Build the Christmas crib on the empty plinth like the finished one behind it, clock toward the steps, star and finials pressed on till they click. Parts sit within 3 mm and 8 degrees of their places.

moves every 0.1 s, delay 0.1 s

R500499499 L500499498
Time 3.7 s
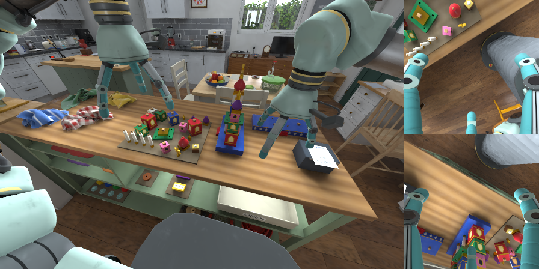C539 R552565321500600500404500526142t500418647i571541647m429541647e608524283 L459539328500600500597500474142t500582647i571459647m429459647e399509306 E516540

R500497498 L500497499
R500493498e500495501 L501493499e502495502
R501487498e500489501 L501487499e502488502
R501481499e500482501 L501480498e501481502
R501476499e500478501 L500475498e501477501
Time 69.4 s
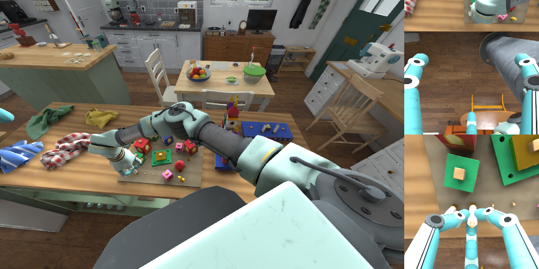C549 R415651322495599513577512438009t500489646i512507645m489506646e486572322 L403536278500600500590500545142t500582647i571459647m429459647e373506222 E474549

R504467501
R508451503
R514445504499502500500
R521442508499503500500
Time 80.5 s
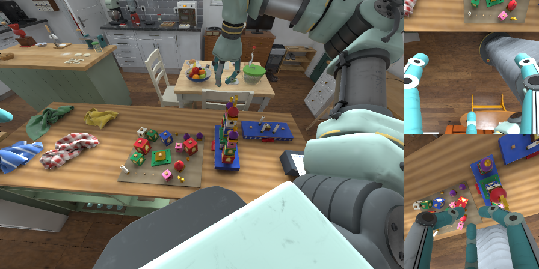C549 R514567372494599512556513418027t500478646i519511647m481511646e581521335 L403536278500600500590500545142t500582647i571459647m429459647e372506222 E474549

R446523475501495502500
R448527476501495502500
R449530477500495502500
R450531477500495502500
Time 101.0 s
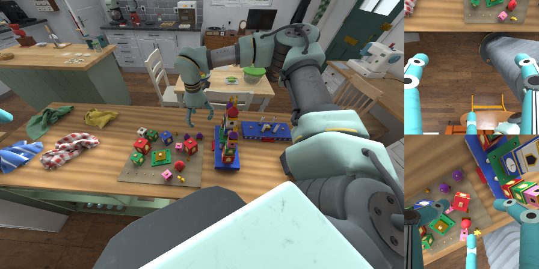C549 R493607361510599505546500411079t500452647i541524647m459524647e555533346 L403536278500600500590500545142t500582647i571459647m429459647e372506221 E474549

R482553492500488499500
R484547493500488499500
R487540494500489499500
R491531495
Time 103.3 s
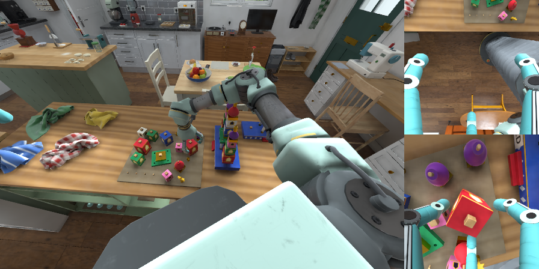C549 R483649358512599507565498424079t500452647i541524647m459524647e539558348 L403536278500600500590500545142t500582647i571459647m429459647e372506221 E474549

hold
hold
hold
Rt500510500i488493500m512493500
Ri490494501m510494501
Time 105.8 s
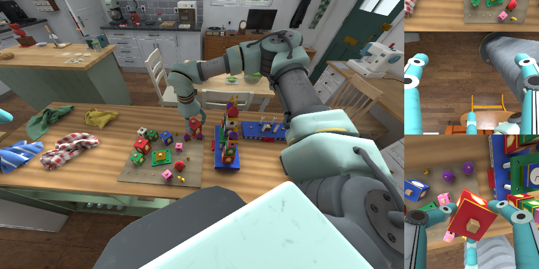C549 R489610359511599509573498432059t500466646i534519650m466519650e550535346 L403536278500600500590500545142t500582647i571459647m429459647e372506221 E474549

R521441504500495500500
R521440504499494500500
R521440504499494499500
R522441504500494500500
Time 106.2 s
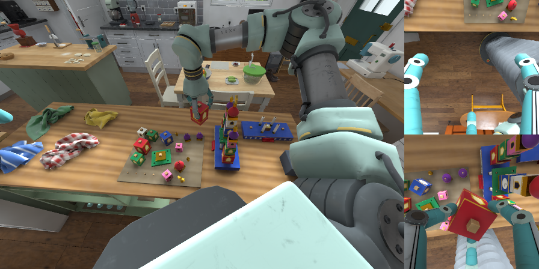C549 R495591361510599509577498437059t500466646i534519650m466519650e558521342 L403536278500600500590500545142t500582647i571459647m429459647e372506221 E474549

R524442505500495500500
R527443506500495500500
R532447507500495499500
R539452508500494499500
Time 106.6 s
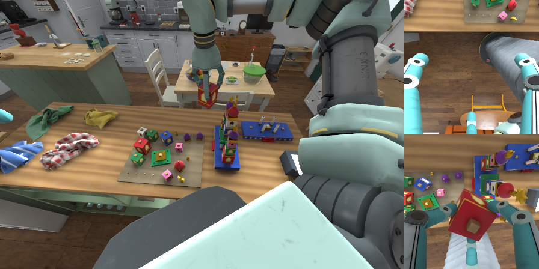C549 R505567364509599510582498443058t500466646i534519650m466519650e566510335 L403536278500600500590500545142t500582647i571459647m429459647e372506221 E474549

R546461510500494499500
R552469512500494500500
R557480513500495500500
R559489514500495500500
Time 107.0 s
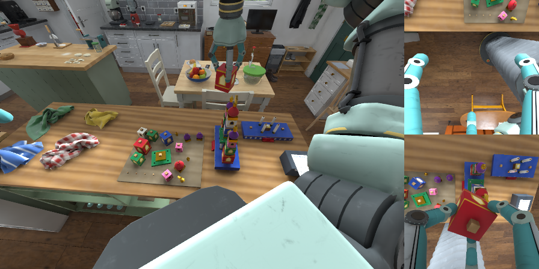C549 R522553368509599510586498450058t500466646i534519650m466519650e577504328 L403536278500600500590500545142t500582647i571459647m429459647e372506221 E474549

R560498514500494499500
R560504514500494499500e534520492
R559511513500494499500e534527495
R557517513500494500500e533532496
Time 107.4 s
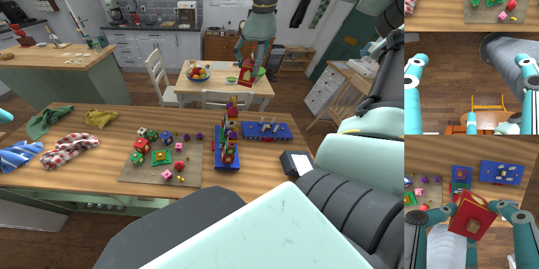C549 R544553374508599511590497456058t500466646i534519650m466519650e590507323 L403536278500600500590500545142t500582647i571459647m429459647e372506221 E474549

R555523512500494499500e530532495
R553528512500495499500e527532494
R549533510500495499500e525534494
R546537510500495500500e522534495
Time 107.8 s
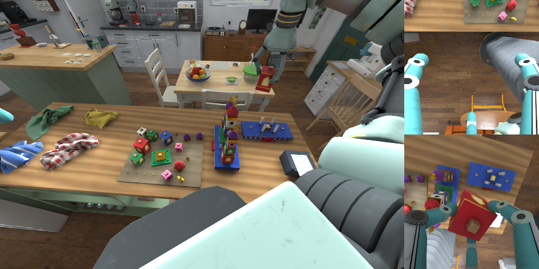C549 R565563379507599511593497463058t500466646i534519650m466519650e603519320 L403536278500600500590500545142t500582647i571459647m429459647e372506221 E474549

R544539509501494500500
R543541509501494499500
R542541509500494499500e514529494
R542541509500495499500
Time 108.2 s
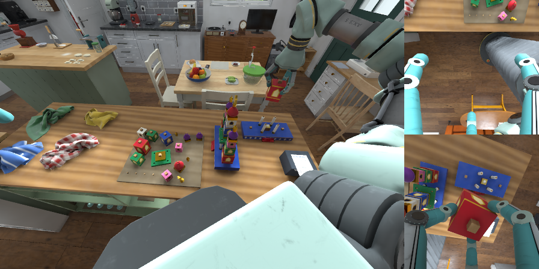C549 R581579384507599512595497470058t500466646i534519650m466519650e611532317 L403536278500600500590500545142t500582647i571459647m429459647e371506221 E474549

R542541509500495500500
R542541509501494500500
R543541509501494500500
R543541509501494500500
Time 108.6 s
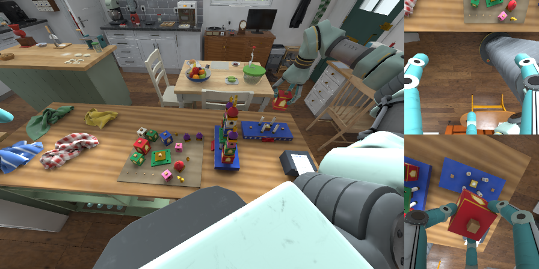C549 R597595388506599512597497477058t500466646i534519650m466519650e616541314 L403536278500600500590500545142t500582647i571459647m429459647e371506221 E474549

R542541509500495500500
R541541509500495499500
R539543508501494499500
R537544507501494499500
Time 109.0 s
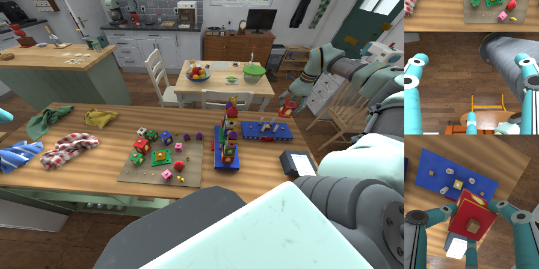C549 R611609392505599511598497483058t500466646i534519650m466519650e616547315 L403536278500600500590500545142t500582647i571459647m429459647e371506221 E474549

R532545506501494500500
R526543505501495500500
R517539503501495500500
R511534501501496499500
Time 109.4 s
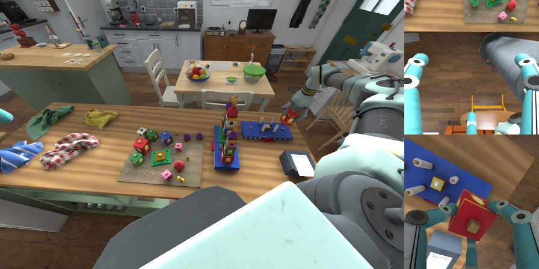C549 R625629395504599512600497491058t500466646i534519650m466519650e613552319 L403536278500600500590500545142t500582647i571459647m429459647e371506221 E474549

R505526500
R502519499500499500500
R501510498
hold
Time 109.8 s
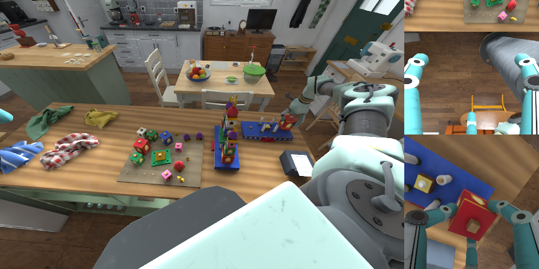C549 R627638396504599513600496494058t500466646i534519650m466519650e609557323 L403536278500600500590500545142t500582647i571459647m429459647e371506221 E474549

hold
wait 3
R498497498
R497497497
hold
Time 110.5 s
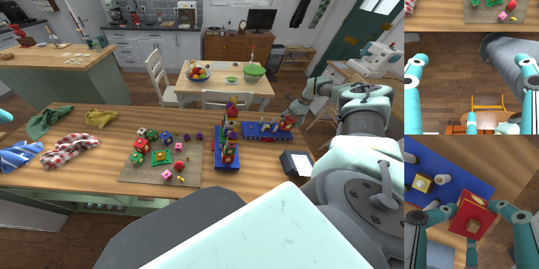C549 R627640396504599513600496494058t500466646i534519650m466519650e608558323 L403536278500600500590500545142t500582647i571459647m429459647e371506221 E474549

hold
R499497498
hold
hold
R497498499498500498500
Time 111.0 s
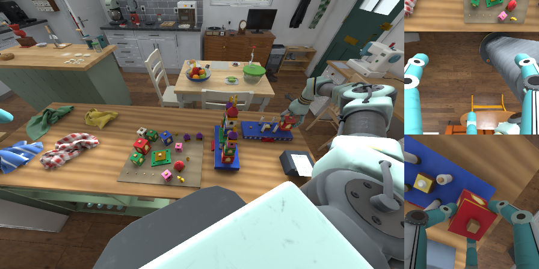C549 R627640396504599513600496494058t500466646i534519650m466519650e609557323 L403536278500600500590500545142t500582647i571459647m429459647e371506221 E474549

R496499499496500497500
R495501499
R498503498
R499505498
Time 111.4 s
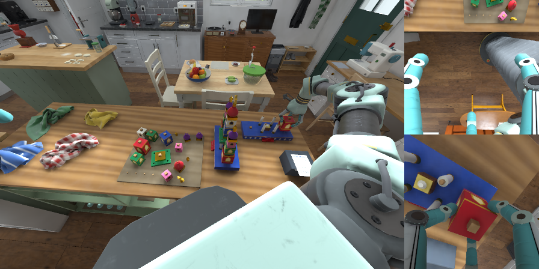C549 R626640396507599509600494494058t500466646i534519650m466519650e606558325 L403536278500600500590500545142t500582647i571459647m429459647e371506221 E474549

R500506498
R499506498
R499504498
hold
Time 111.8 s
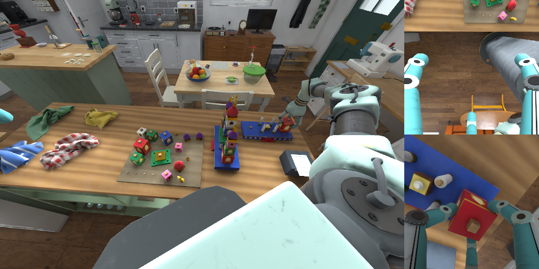C549 R626643396507599509600494494058t500466646i534519650m466519650e605560326 L403536278500600500590500545142t500582647i571459647m429459647e371506221 E474549

R499499498
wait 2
Rt500497500i491496498m510496498
Rt500499500i497499500m503499500
Ri501500500m499501500
Rt500499500i502502500m498502500
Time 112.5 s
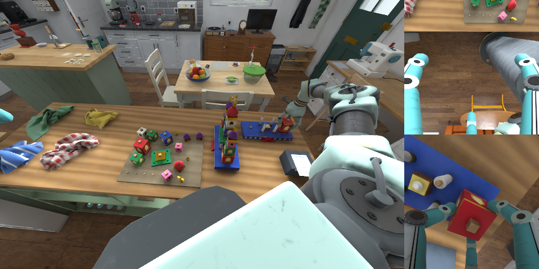C549 R626644396507599509600494494060t500464647i534518650m465519651e605560326 L403536278500600500590500545142t500582647i571459647m429459647e371506221 E474549

Rt500498500i503502499m497502499
Rt500496500i504503499m497503499
Rt500489500i508505498m492505497
Ri506504498m493504497
Rt500494500i503503498m496502498
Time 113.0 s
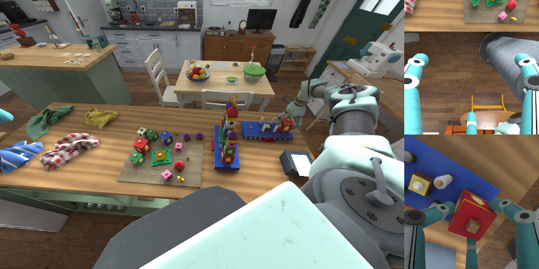C549 R626644396507599509600494494070t500459647i539522649m461522649e605560326 L403536278500600500590500545142t500582647i571459647m429459647e371506221 E474549

Ri500501499m500500499
R499496498i499500499m502499499
R495486497
R491474496
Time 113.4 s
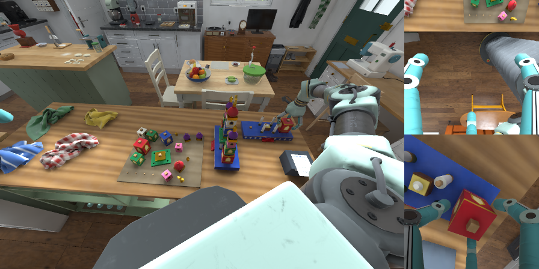C549 R626644396507599509600494494079t500453647i541524647m459524647e605560326 L403536278500600500590500545142t500582647i571459647m429459647e371506221 E474549

R481460493
R473452491499499500500
R465448489
R461449488499498500500
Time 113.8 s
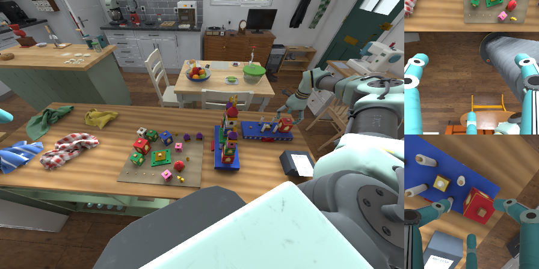C549 R618629394507599509600494495078t500453647i541524647m459523647e611553321 L403536278500600500590500545142t500582647i571459647m429459647e371506221 E474549

R458450487
R457451487499498501500
R457451488
R458451488499498501500
